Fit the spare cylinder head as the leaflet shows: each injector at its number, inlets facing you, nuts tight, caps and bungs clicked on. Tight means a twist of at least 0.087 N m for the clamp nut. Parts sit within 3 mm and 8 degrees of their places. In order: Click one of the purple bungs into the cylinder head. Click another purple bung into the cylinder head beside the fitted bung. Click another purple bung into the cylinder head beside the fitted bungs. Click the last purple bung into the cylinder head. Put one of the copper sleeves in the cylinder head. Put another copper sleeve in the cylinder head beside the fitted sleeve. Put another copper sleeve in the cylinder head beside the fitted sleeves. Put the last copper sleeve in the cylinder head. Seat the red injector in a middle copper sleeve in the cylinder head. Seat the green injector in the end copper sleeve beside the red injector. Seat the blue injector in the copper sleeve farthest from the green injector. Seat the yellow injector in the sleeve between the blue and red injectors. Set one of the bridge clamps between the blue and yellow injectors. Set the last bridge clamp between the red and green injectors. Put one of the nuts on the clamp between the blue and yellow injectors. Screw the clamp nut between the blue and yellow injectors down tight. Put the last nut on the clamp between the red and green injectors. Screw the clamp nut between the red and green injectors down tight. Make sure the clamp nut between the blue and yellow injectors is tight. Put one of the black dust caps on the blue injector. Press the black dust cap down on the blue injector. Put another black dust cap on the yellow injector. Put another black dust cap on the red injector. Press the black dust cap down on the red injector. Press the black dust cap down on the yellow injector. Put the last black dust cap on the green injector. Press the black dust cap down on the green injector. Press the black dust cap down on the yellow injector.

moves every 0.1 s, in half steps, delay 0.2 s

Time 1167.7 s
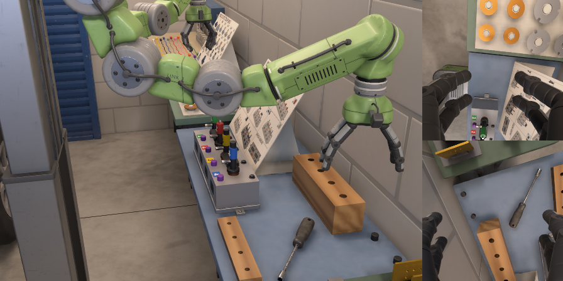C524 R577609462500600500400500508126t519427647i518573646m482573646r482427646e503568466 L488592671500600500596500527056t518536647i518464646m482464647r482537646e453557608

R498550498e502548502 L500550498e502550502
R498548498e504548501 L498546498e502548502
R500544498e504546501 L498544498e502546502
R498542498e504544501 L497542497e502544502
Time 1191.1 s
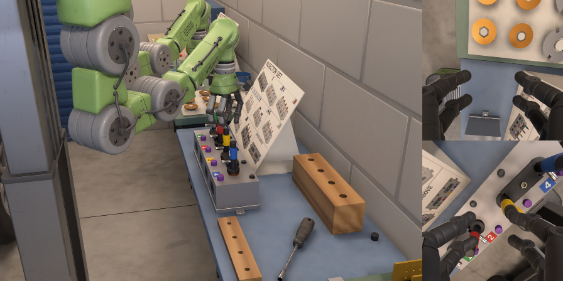C524 R509623560501600499443500418041t519471647i518528643m482529646r482471646e468584500 L488622671501600500596500527056t518536647i518464646m482464647r482537646e453587609

Ri500502506
R500518498
R502508498i500503506
R500500498
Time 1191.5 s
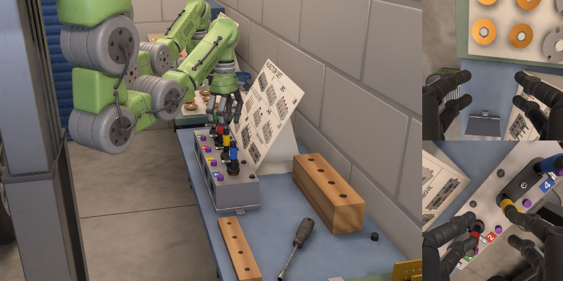C524 R509623560501600498443499418041t519471647i518528645m482529646r482471646e468584501 L488622671501600500596499527056t518536647i518464646m482464647r482537646e453587609

R499494496
R493492487
R485492477i500503501e490510482
R479496472i500501498e487514478
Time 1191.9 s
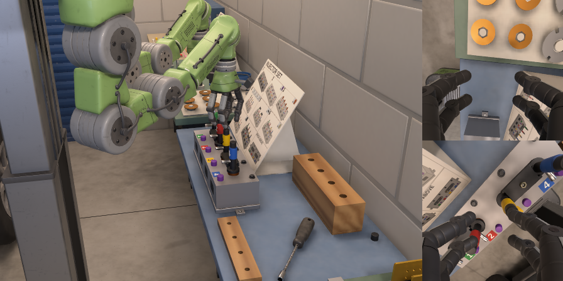C524 R509622560500600499443499418043t519471647i518530650m482529646r482471646e468583500 L489622672500600500596500527056t518536647i518464646m482464647r482537646e453587609

R479500472i500499497e487510476
R485502479e490506482
R492502490i500499498e496504493
Re502500500
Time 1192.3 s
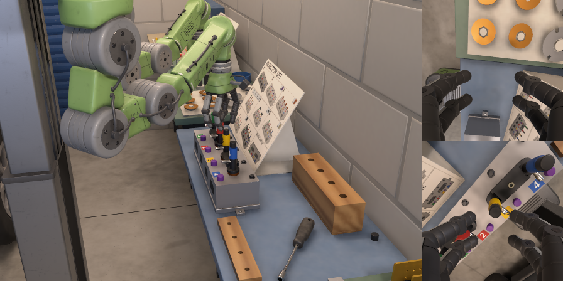C524 R506621555501600500443501418042t519471647i518530648m482529646r482471646e465585496 L488621671501600500596500527056t518536647i518464646m482464647r482537646e453587609

hold
hold
hold
hold
